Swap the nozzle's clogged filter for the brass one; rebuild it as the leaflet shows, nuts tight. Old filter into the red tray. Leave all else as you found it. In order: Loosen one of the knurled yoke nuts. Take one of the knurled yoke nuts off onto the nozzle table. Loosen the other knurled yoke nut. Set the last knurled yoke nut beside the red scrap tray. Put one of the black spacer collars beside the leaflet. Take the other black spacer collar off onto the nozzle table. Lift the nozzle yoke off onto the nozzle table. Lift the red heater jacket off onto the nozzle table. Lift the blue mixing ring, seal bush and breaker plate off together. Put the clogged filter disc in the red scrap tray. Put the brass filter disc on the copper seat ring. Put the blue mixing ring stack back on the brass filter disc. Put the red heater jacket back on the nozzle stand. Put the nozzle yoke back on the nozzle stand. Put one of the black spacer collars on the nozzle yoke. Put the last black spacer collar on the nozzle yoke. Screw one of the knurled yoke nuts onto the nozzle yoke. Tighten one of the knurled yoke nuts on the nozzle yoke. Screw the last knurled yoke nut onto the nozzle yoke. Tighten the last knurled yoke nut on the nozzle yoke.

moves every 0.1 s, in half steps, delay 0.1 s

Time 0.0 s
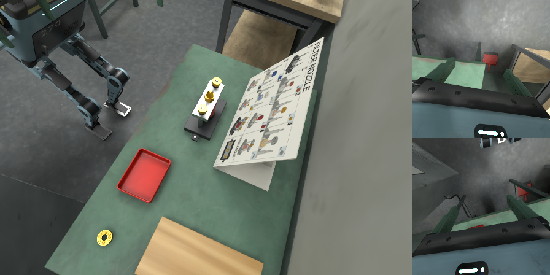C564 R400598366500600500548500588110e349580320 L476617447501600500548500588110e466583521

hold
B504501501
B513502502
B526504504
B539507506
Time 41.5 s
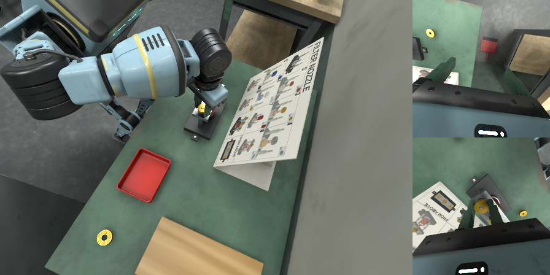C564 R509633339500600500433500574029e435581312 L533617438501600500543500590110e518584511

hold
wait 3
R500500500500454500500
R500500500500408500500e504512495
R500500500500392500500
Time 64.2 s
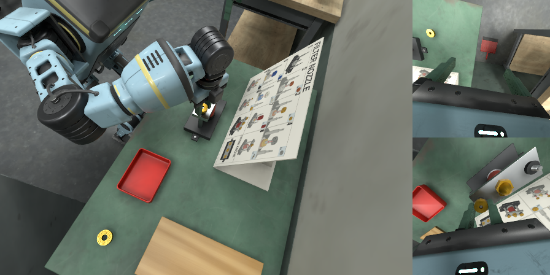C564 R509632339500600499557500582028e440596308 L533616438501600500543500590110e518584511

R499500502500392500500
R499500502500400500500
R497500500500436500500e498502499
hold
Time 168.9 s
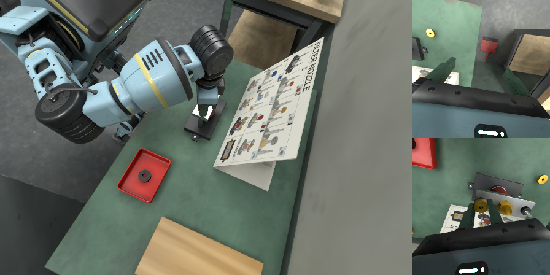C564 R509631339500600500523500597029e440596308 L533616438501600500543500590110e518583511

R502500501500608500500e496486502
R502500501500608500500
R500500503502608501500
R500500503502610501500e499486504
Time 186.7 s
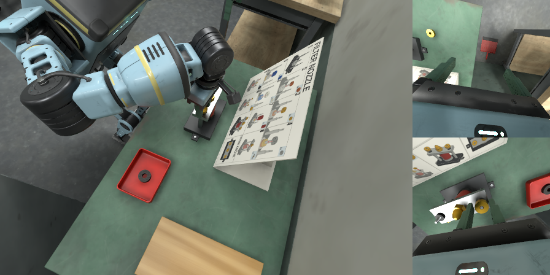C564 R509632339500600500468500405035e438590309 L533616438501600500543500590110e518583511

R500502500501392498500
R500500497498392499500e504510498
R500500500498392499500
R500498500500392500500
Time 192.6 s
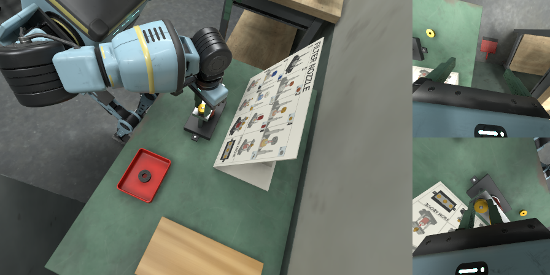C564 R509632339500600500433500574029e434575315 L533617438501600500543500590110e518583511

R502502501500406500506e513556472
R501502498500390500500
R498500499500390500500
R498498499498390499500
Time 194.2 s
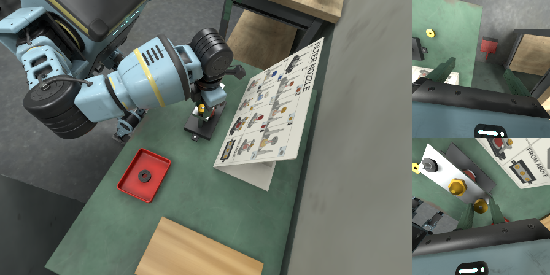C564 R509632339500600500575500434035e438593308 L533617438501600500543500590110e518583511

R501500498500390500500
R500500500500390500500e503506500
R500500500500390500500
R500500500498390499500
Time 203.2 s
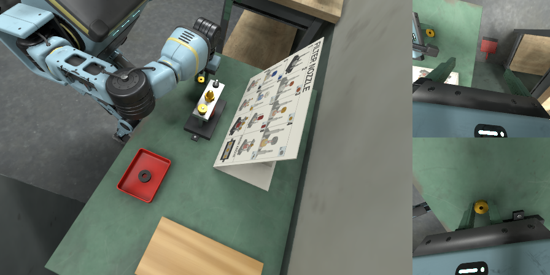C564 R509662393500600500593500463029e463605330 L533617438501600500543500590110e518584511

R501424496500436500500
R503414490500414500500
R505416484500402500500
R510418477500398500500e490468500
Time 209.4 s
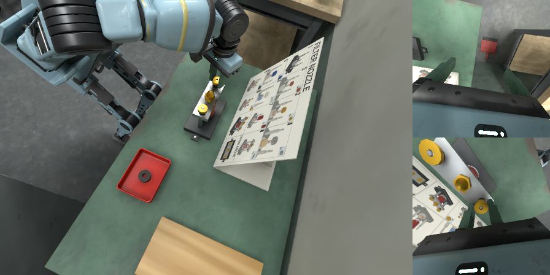C564 R519632366501600500434501575029e447567337 L533617438501600500543500590110e518584511

R500500500500500500500
hold
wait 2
R499502504502452501510e512536471
R498502506502406501506e520566450
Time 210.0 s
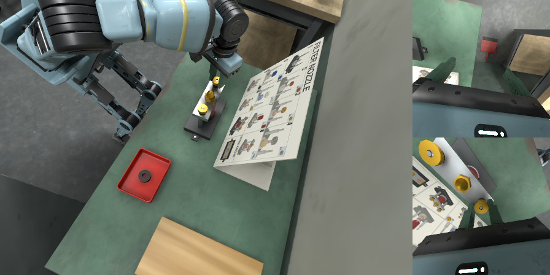C564 R519632366500600500418500557039e448570334 L533617438501600500543500590110e518584511

R500502500500392500500e520564457
R501500498498394499500
R500498500498394499500
R500498500500392500500
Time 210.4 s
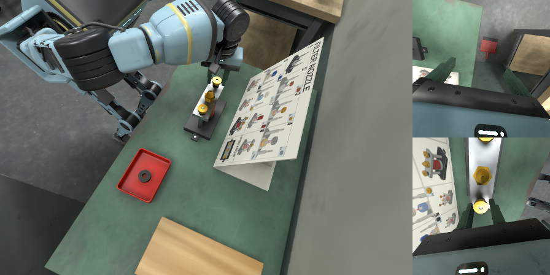C564 R519632366500600500400500490035e451580328 L533616438501600500543500590110e518583511

R501500498500390500500
R501502498501392498500
R500500500501394498500e503516492
R500500500500392500500
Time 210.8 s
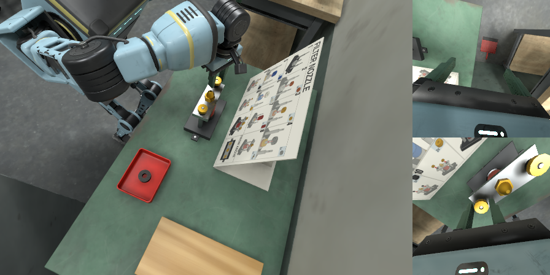C564 R519632366500600501440501420035e453585326 L533617438501600500543500590110e518584511

R500500500498392499500
R500500500498392499500
R498500499500394500500e501510496
R500500500500396500500e500500500
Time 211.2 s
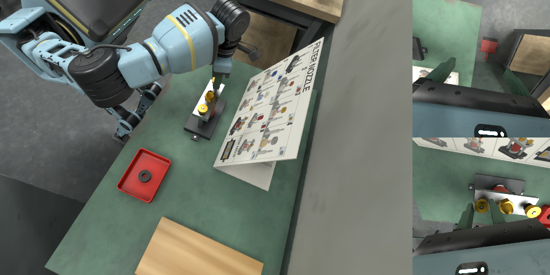C564 R519632366500600500527500404035e454588325 L533616438501600500543500590110e518583511

R500500500500396500500
R500500500500394500500
R501500498500394500500
R501500498500392500500e501508498
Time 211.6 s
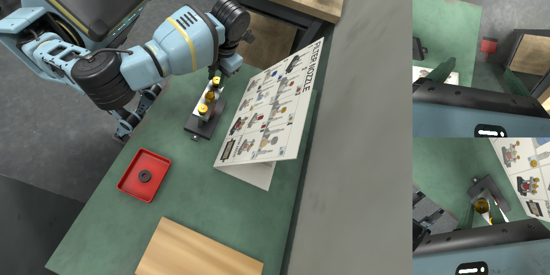C564 R519632366499600500588500452035e455590325 L533617438501600500543500590110e518583511

R500500500500390500500
R500500500500392500500
R500500500500392500500
R500500500500392500500
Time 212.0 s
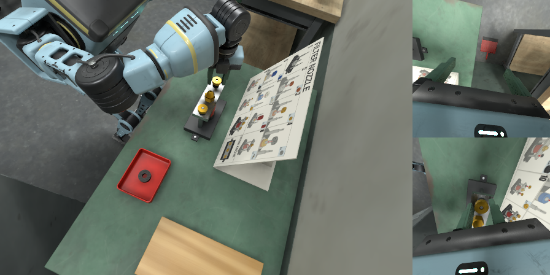C564 R519632366500600499595501532035e456593325 L533617438501600500543500590110e518584511

R500500500500390500500
R500500500500392500500e501508498
R500500500500392500500
R500500500500394500500
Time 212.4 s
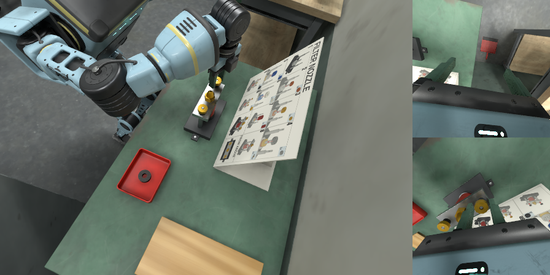C564 R519632366500600500550500587035e456595324 L533617438501600500543500590110e518584511

R500500500500392500500
R500500500500396500500
R500500500500434500500
R500500500500476500500
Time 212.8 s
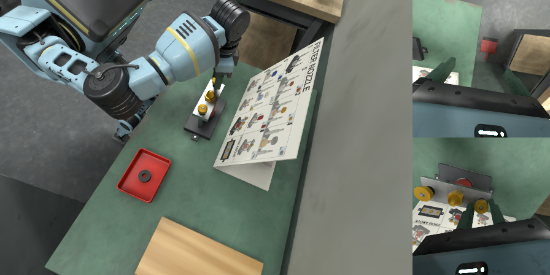C564 R519632366500600500484500599035e457598324 L533617438501600500543500590110e518584511

hold
hold
R500500500500546500488e490474500
R500500500500592500500e489464502
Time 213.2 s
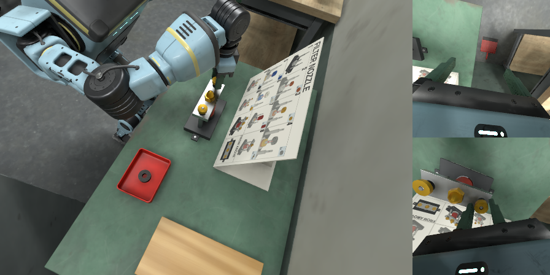C564 R519632366500600500495500600031e456596324 L533617438500600500543500590110e518584511

R500500500500608500500
R500500500500608500500
R500500500500608500500e493482502
R500500500500608500492
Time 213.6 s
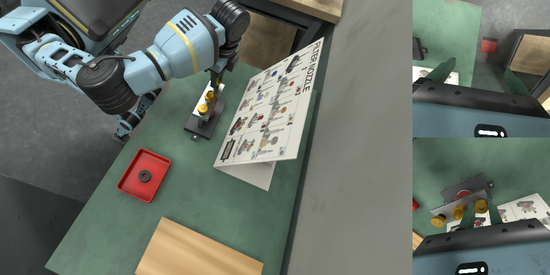C564 R519632366500600500577500564028e455592325 L533617438500600500543500590110e518584511

R500500500500608500500
R500500500500608500500
R498500499500608500500
R498500499500608500500e493482502
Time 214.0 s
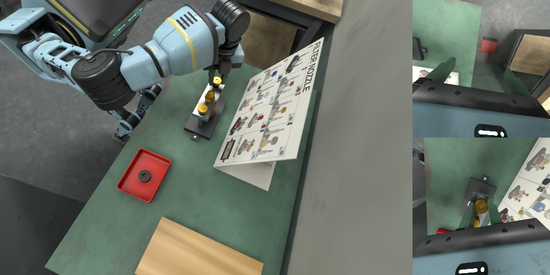C564 R519632366500600500599500488028e454589325 L533617438501600500543500590110e518584511

R498500499502606501500
R498500499502604501500
R497500500500604500500
R497500500500606503500
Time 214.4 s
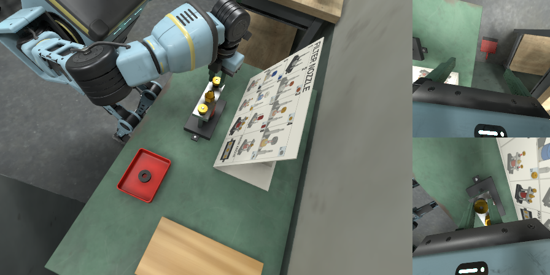C564 R520632366500600500561500421028e453586326 L533617438500600500543500590110e518584511

R497500500502608501500
R497500500502608501500
R497500500502610501500
R499500502502608501500
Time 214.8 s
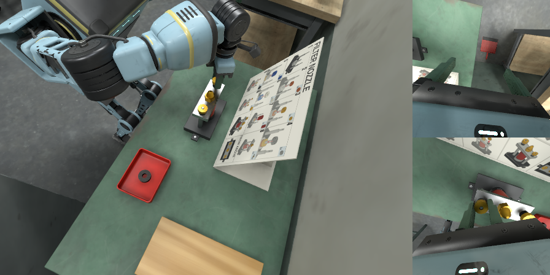C564 R520632366500600500483500401028e452583327 L533617438500600500543500590110e518584511

R499500502502608501500
R498500503502608501500e492474511
R498500503502608501500
R498500503502608501500
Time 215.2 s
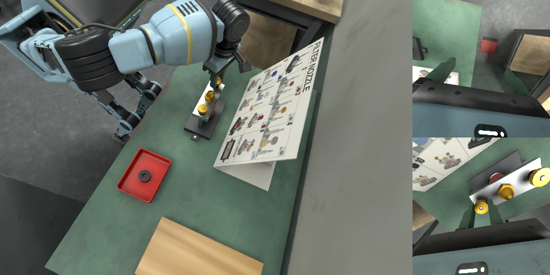C564 R520632366500600500422500437028e451578329 L533617438501600500543500590110e518583511

R498500503502608501500
R498502503502608501500
R498502503502606501500
R499502504502608501500e493474520
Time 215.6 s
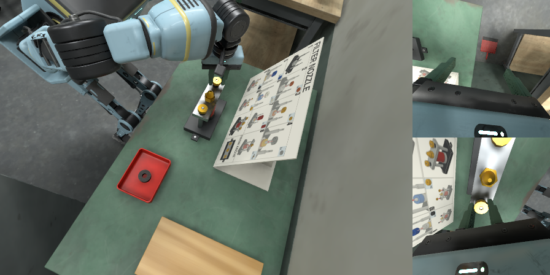C564 R520632366501600500401501514028e449574331 L533617438501600500543500590110e518583511

R499502504502608501500
R499502504502602501500
R499502504502566501500
R499502504502524501500
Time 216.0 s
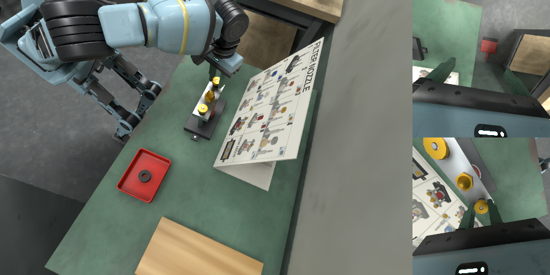C564 R519632366501600499433501574028e448569335 L533617438501600500543500590110e518584511

hold
hold
R499502504502452501510e510530477
R499502504502406501507e516554459
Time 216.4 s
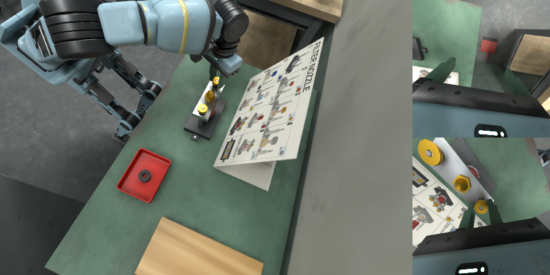C564 R519632366501600500424501565034e449571334 L533617438501600500543500590110e518584511

R500500500500392500500e517560460
R500500497500392500500
R500500497500392500500
R500500500501392498500
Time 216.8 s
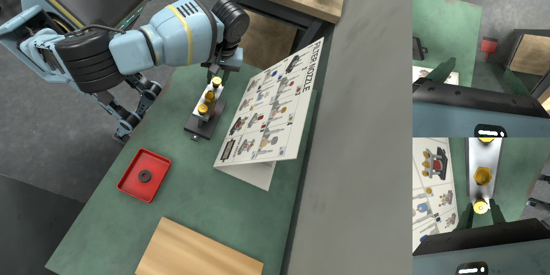C564 R519632366500600500401500489035e451581328 L533617438501600500543500590110e518583511

R500500500500392500500
R500500500498394499500
R500500500498392499500
R500500500500392500500
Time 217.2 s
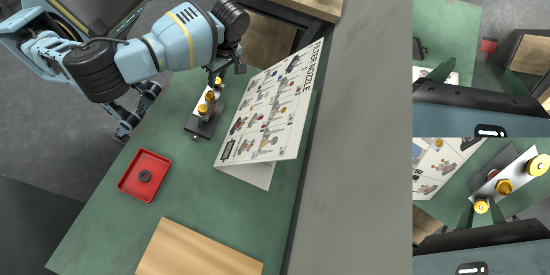C564 R519632366500600500440500420035e453586326 L533617438501600500543500590110e518583511

R501500498500394500500
R501500498500396500500e501506498
R500500500501396498500
R499500502501394498500
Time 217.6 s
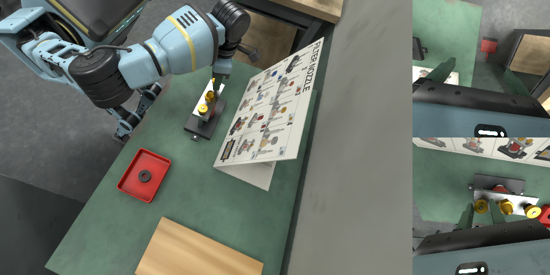C564 R519632366500600500516500401035e454588325 L533616438501600500543500590110e518583511

R500500500500392500500e503508500
R500500500500392500500
R500500500498392499500
R501500498498392499500
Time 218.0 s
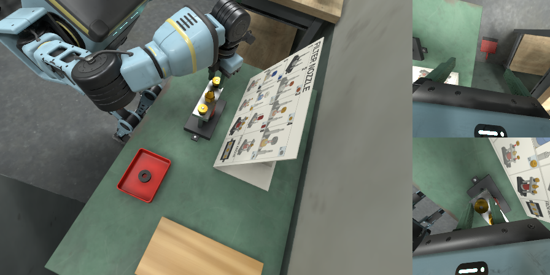C564 R519632366500600500583500444035e455591325 L533617438501600500543500590110e518584511

R500500500500394500500
R500500500500392500500
R500500500500392500500
R500500500500392500500e500508497
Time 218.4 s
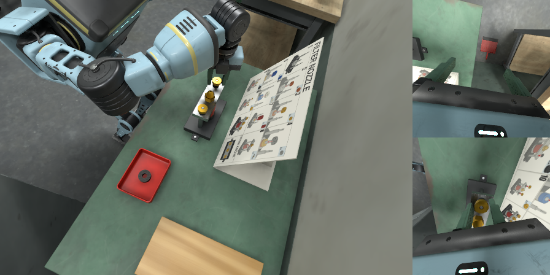C564 R519632366500600500598500522035e456595324 L533617438501600500543500590110e518584511

R500500500500392500500
R500500500500392500500
R500502500500390500500e503508500
R500500500498392499500e497490500
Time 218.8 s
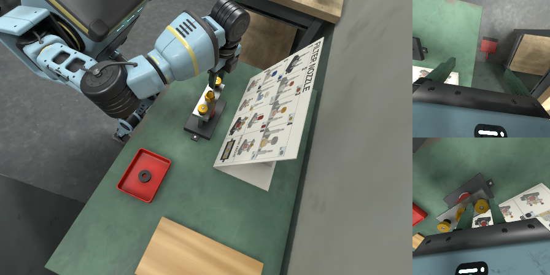C564 R519632366500600500550500586035e456596324 L533617438501600500543500590110e518583511

R500498500498392499500
R500498500500398500500e502500501
R501502498500432500500
hold
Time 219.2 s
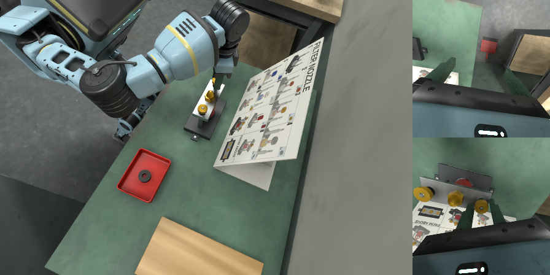C564 R519632366500600500484500599035e456596324 L533617438501600500543500590110e518583511

R500500500500496500500
hold
R499500502500506500487
R500500500500542500500
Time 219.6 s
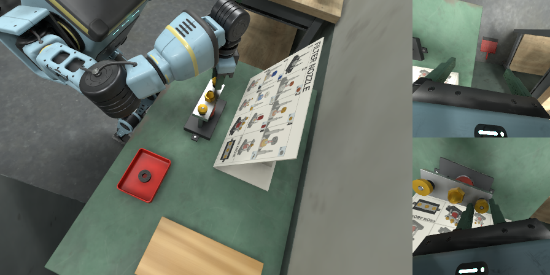C564 R519632366500600500487500599035e456596324 L533617438501600500543500590110e518583511

R500500500500584500500
R500500500500602500500
R500500500502606501500e496486502
R500500500502608501500
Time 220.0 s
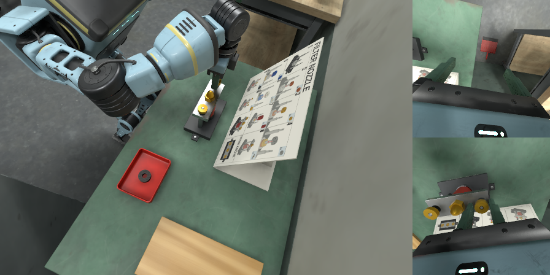C564 R519632366500600500551500586029e456594324 L533617438501600500543500590110e518583511

R498500499500610500500
R498500499500610500500
R498500499502608501492e492480501
R498502499500608500500
